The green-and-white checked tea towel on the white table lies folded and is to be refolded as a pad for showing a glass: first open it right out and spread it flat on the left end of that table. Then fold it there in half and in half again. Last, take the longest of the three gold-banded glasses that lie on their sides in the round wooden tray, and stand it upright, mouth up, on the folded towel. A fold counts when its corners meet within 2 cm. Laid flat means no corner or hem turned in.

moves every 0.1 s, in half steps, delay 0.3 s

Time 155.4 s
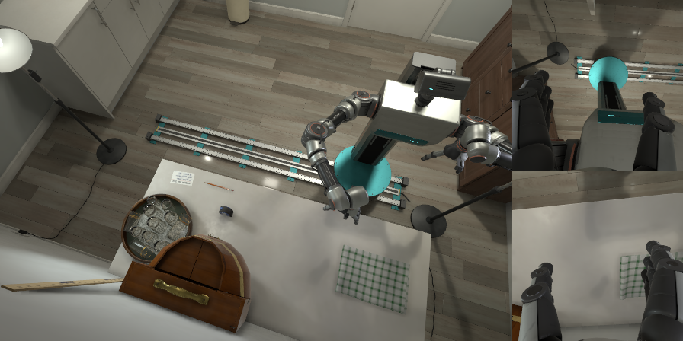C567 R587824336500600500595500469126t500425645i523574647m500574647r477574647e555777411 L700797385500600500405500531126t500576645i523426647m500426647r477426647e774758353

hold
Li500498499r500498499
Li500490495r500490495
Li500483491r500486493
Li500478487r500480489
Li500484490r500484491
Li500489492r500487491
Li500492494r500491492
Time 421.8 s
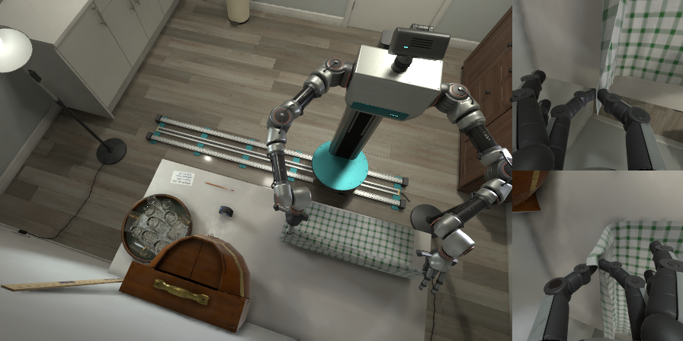C567 R527822317488593465529537588000t500491645i523577645m500507648r477578645e516756418 L667822271488593465529537588000t500508646i523423645m500493648r477422645e731759355

hold
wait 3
R503506510 L506506513498500501500
R509512523497500499500 L512510528
R515520536 L519514542497500499500
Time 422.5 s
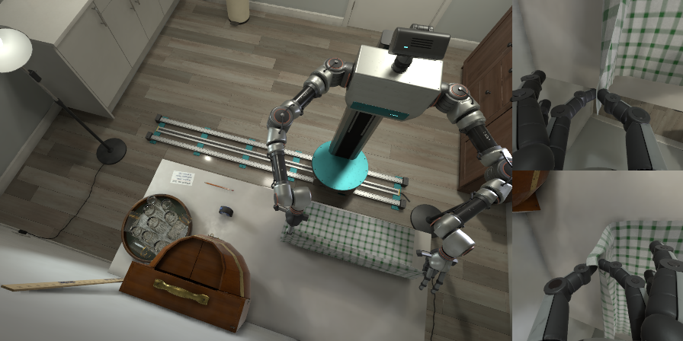C567 R527822317488593465529537588000t500491645i523577645m500507648r477578645e516756418 L667822271488593465529537588000t500508646i523423645m500493648r477422645e731759355

R515524545498500501500 L522518555496500500500
R517528548497500502500 L525522560
R518530550 L524524558498500501500e552506524
R518530550497500499500 L523528556497500502500e552508527
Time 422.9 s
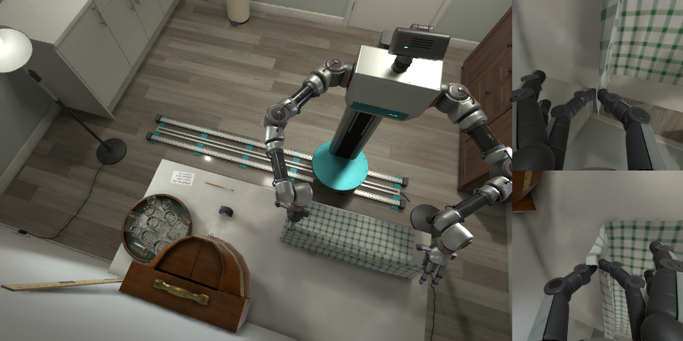C567 R529826324488592463529539588000t500491645i523577645m500507648r477578645e511756423 L671825280488592462529540587000t500508646i523423645m500493648r477422645e741761359

R517532551496500500500 L521530558497500502500e550512528
R518534552497500502500 L521532558497500502500e544518527
R518532550497500502500 L520534556497500502500e539518526
R517536551497500502500 L519536554497500502500e537516527
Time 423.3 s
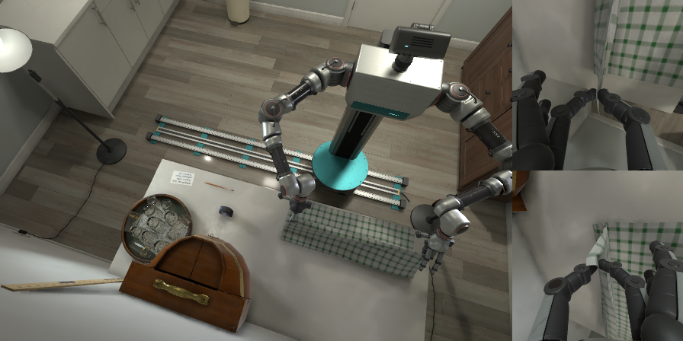C567 R533832334487591460528542586000t500491645i523577645m500507648r477578645e507756428 L675830291487591460529542586000t500508646i523423645m500493648r477422645e750763363

R517540551496500500500 L518540552497500502500e531518523
R516540546496500500500 L516542549497500502500
R515544545497500502500 L516546546494500501500
R514546543495500503500 L517550543494500501500
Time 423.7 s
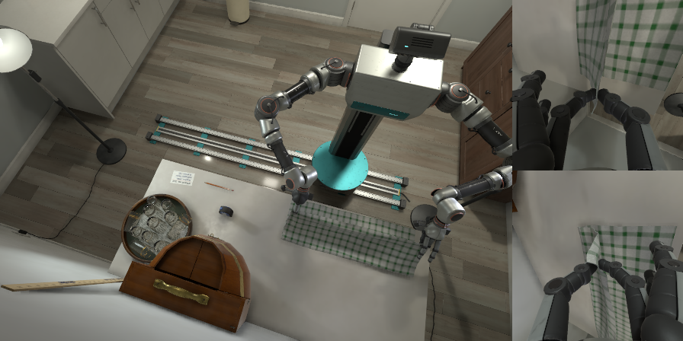C567 R537840345486589457528545585000t500491645i523577645m500507648r477578645e503757434 L679837303486589457528545585000t500508646i523423645m500493648r477422645e759766369

R513548541494500501500 L514550543493500504500
R512548539492500502500 L515552540492500502500
R513548537492500502500 L514554538492500502500
R510544529492500502500 L510550532492500502500
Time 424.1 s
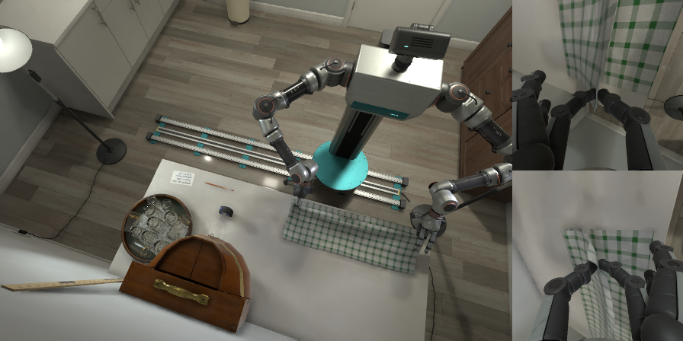C567 R540849355485587453527549583000t500491645i523577645m500507648r477578645e500761438 L682848313485587453527549583000t500508646i523423645m500494648r477422645e765772374

R508538521492500502500 L507542524492502502500
R505528516495500503500 L506532517495502503500
R502518511497500502500 L505522511497500502500
R501508506 L503512505
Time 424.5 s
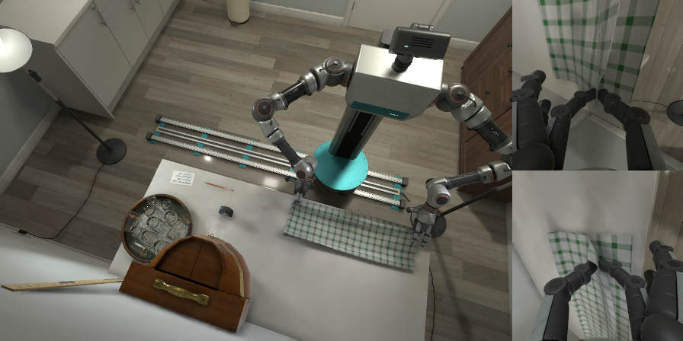C567 R542859362483584448526555579000t500491645i523577645m500507648r477578645e499768441 L685859321483584448526555579000t500508646i523423645m500494648r477422645e768778379

R501504502 L501504502
hold
hold
hold
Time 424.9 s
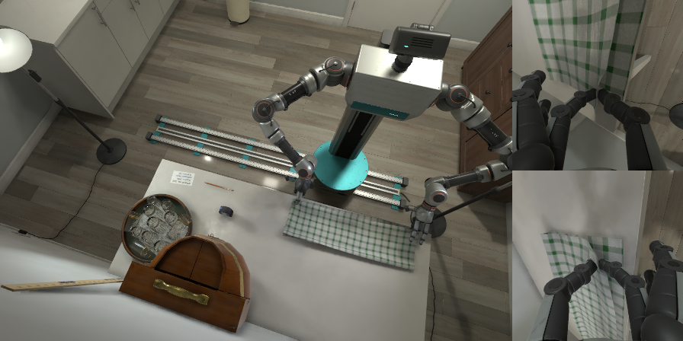C567 R543863364482582446525557578000t500491645i523577645m500507648r477578645e499771442 L686863323482582446526557578000t500508646i523423645m500494648r477422645e769781381

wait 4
R499504503498500501500 L499504503498500501500
R499508505 L501508506
R499512505 L503510512498500501500e501500502
R499516505498500501500 L502514515
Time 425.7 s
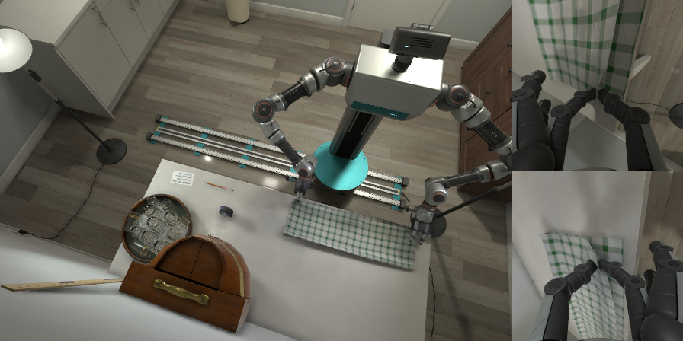C567 R543863363482582446525557578000t500491645i523577645m500507648r477578645e499771442 L686863323482582446526557578000t500508646i523423645m500494648r477422645e769781381

R497514507 L501512513498500501500
R499510505e500502500 L501510509
R499506503e501498497
Re502500496
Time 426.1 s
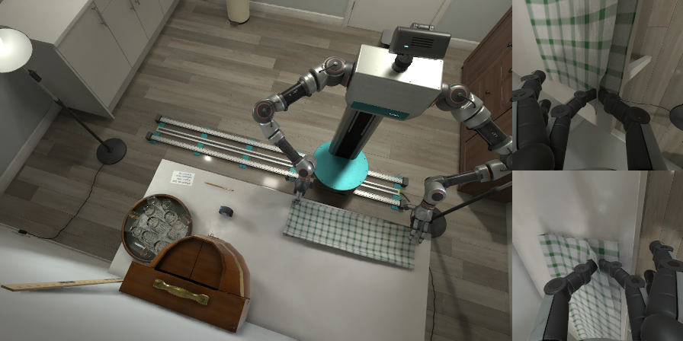C567 R543865364482581445525558577000t500491645i523577645m500507648r477578645e499773442 L686865325482581445525558577000t500508646i523423645m500494648r477422645e769782382

hold
hold
Rm500459471 Lt500473483m500540471
R500498500t500517490i500507497m500472482r500507497 Lt500484490i500493497m500527482r500494497
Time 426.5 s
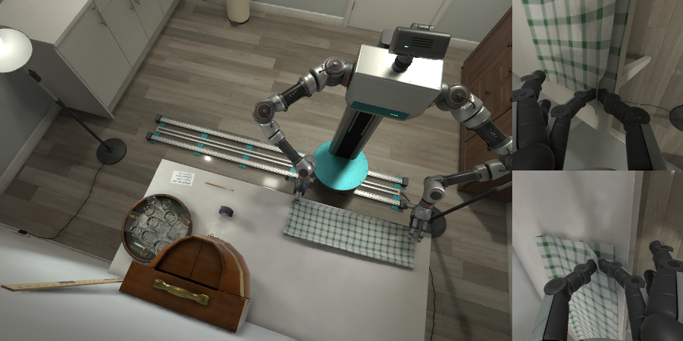C567 R542867365482581445525558577000t500491645i523577645m500507648r477578645e499773442 L686866326481581444525559577000t500508646i523423645m500494648r477422645e770783382

Rt500495497i500514492m500500495r500515492 L500498500t500506497i500483491m500499495r500484491
Rt500479500i500523485m500521499r500523485 Lt500522499i500477486m500479499r500482489
Rt500476500m500525499 Lt500525500i500481487m500474500r500483489
Rt500478501i500513490m500524501r500510492 Lt500523501i500490492m500475502r500487491
Rt500489500m500511500r500505495 Lt500511500i500495496m500488500
Rm500507501 Lt500504500m500497500
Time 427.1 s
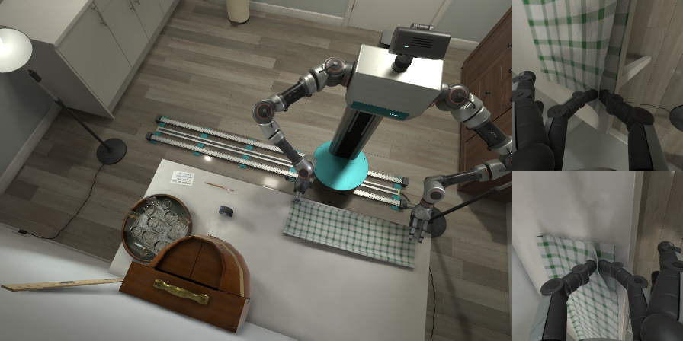C567 R542867365482581445525558577004t500487644i523590639m500509645r477590639e499773442 L686866326481581444525559577004t500513644i523408638m500491645r477410639e770783382

hold
R500500500m500506502 L498498501r500498498
R500498500m500507502r500501500 L500496500
R500496500m500507502 L500494500
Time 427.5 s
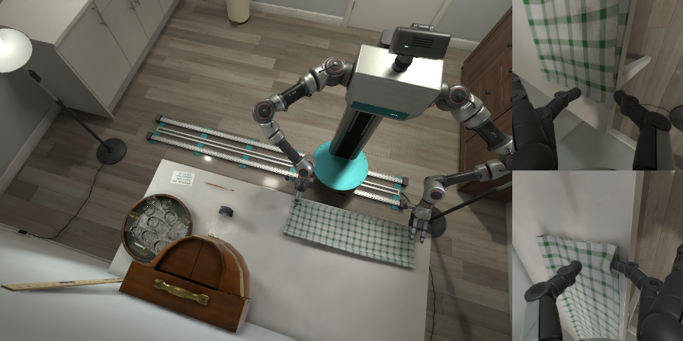C567 R542866365482581445525558577042t500468645i523602629m500527645r477601630e499773442 L686866326481581444525559577046t500533645i523398630m500469646r477399631e770783382

R499496503m500507501 L500494500
R500496504m500506501 L502496503
R502496508 L503496510
R507496515 L506496517
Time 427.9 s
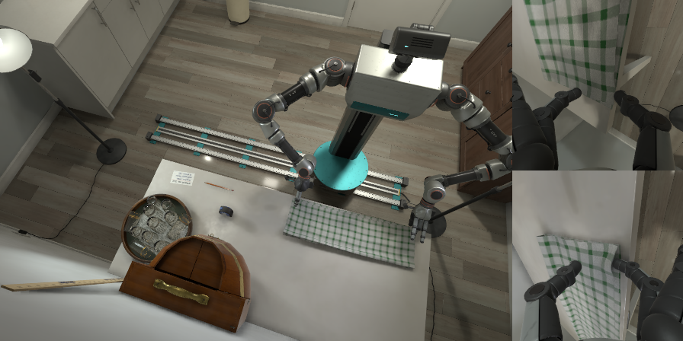C567 R542866365482581445525558577045t500468645i523602629m500530647r477603629e499773442 L686865326481581444525559577046t500533645i523397629m500469647r477399631e770782382

R509496523m500502500 L507496524
R510494532m500501500 L510494532
R513488537m500497499 L512488535
R513476537m500496499e490488518 L515476536
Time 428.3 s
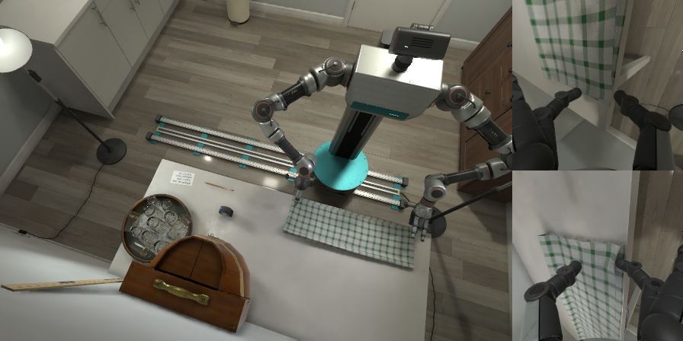C567 R543865368482581445525558577049t500468645i523602629m500534647r477603629e498773444 L687864329482581444525559577046t500533645i523397629m500469647r477399631e772782384

R514462534e490482518 L514462534
R509450527e490476518 L511448526
R506446517e490472515 L506444517
R500466507e494478509 L502464508
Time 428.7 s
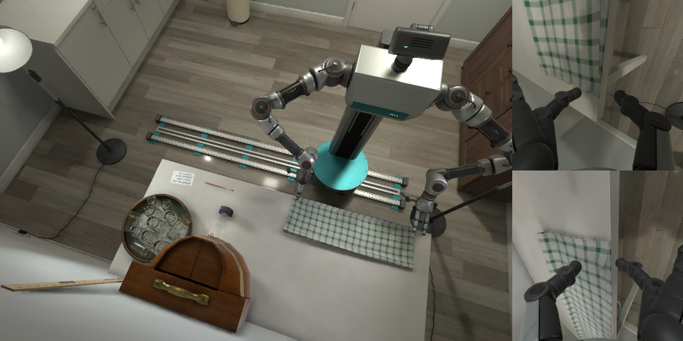C567 R545862374482581445525558577047t500468645i523603629m500533647r477603629e496772447 L689861336481581444525559577046t500533645i523397629m500469647r477399631e775780387

R500490500
hold
R502500499
R501496502t500497500m500503500 L497498499t500503500m500497500
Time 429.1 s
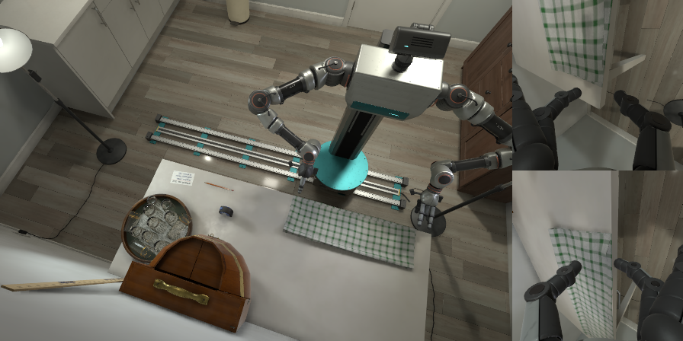C567 R546852379482581445525558577046t500468645i523603629m500531646r477603629e494766450 L690851340481581444525559577046t500533645i523397629m500469647r477399631e779776391

R504480507t500491500m500508500 L488488491503500498500t500508500m500491500
R506460510t500487500m500513500 L474476481510500497500t500514500m500486500
R508438514 L455462469516500495500t500518500m500482500
R508422516 L441452461521500492500t500520500m500481500e445476433
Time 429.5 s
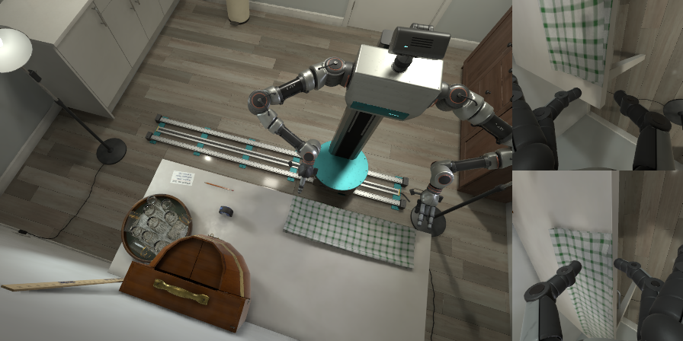C567 R547852378482581445525558577046t500467645i523603629m500531646r477603629e494766450 L690851340482581444525559577046t500533645i523397629m500469647r477399631e779776391

R510414517 L436446460523500491500t500520500m500481500
R512412516497502499500m500501500 L434446461523500491500t500515500m500486500
R513412513496502500500 L434448468523500491500t500511500
R513412511494500501500e501456509 L433450471523500491500
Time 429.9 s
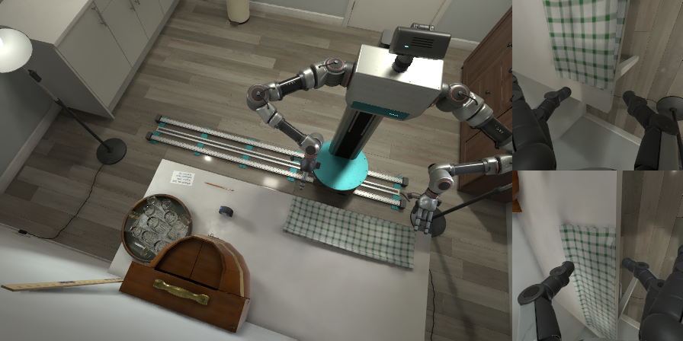C567 R549836382482581445525558577070t500456645i523603629m500544647r477603629e492759455 L679842332485588456528547584086t500552645i523397629m500448647r477399631e767771376

R514412508492500502500e504452502 L432452473522500494500
R514412503491502501500e505458501 L431452479522500494500t500501500
R515412502491502501500e504460502 L432454480523500491500
R516414504489502502500e504458502 L432454480523500491500
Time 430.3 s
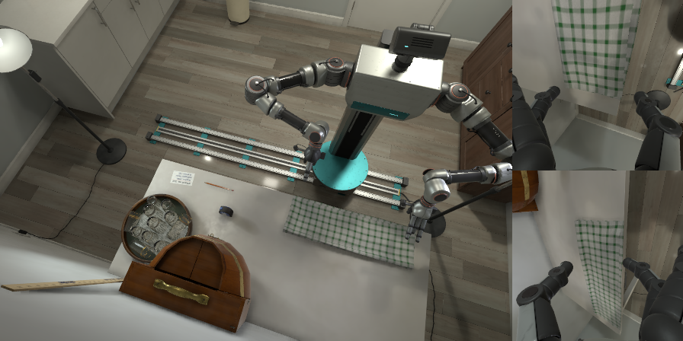C567 R551816385481579442525562575072t500455645i523603629m500544646r477603629e491750458 L665831325491595472530530591109t500564645i523397629m500438647r477399631e750765363

R514412503489502502500 L431454479521498492500
R514414503492502502500 L433456482521498492500
R511432503494502501500 L445464487517500494500
R509452499494500501500 L460474489512502497500
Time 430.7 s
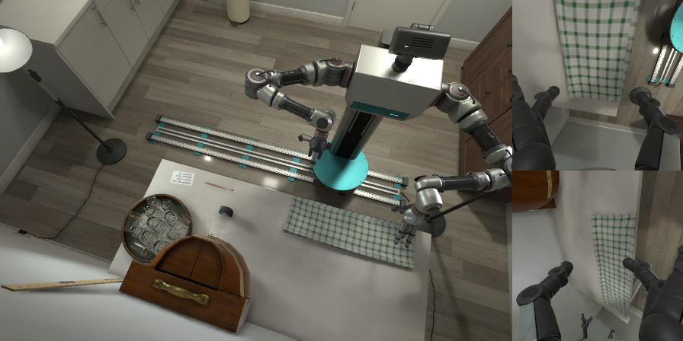C567 R555797386479574436526567570072t500455645i523603629m500544646r477603629e493741459 L650821321497599489531512594110t500565645i523397629m500438647r477399631e730758355

R506474499 L481486495
R503492501
hold
hold
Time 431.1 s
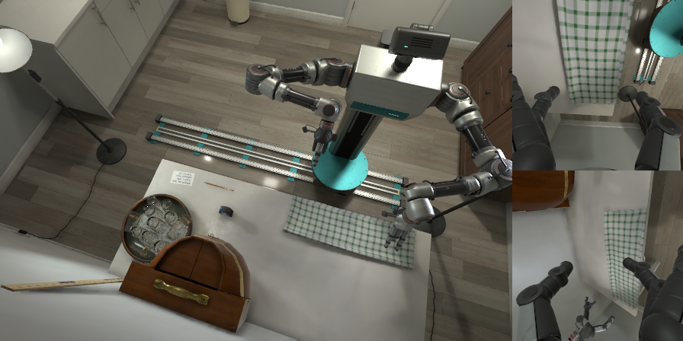C567 R557784386478571433526570566072t500455645i523603629m500544646r477603629e494737458 L640814318500600500532500595110t500565645i523397629m500438647r477399631e719755352

hold
R500504500 L499504498
R500512500e500508500 L500512500e498506501
R500522500e501520502 L500524500e500518500
